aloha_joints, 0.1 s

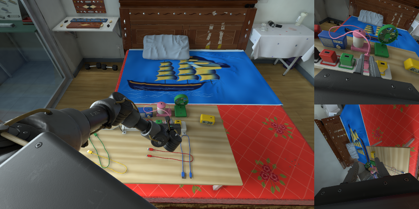R joints 58 70 -62 116 -40 -15 3, 573 -328 1149, 65 44 -62, -57 -27 -78, 47. L joints 54 20 -117 73 12 -81 122, 614 255 859, 77 45 -44, 51 -86 0, 14. Torso joints 906. Base. Head 31 48. Camera 118 40 1600, 57 35 -74, 52 -86 0
[0.940, 0.351, -2.042, 1.267, 0.211, -1.415, 2.133, 0.13, 1.004, 1.217, -1.074, 2.030, -0.697, -0.256, 0.056, 0.43, 0.906, 0.000, 0.000, 0.000, 0.541, 0.837]

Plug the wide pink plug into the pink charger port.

[0.932, 0.345, -2.042, 1.247, 0.212, -1.402, 2.135, 0.06, 1.005, 1.215, -1.074, 2.028, -0.698, -0.256, 0.056, 0.43, 0.906, 0.000, 0.000, 0.000, 0.540, 0.837]
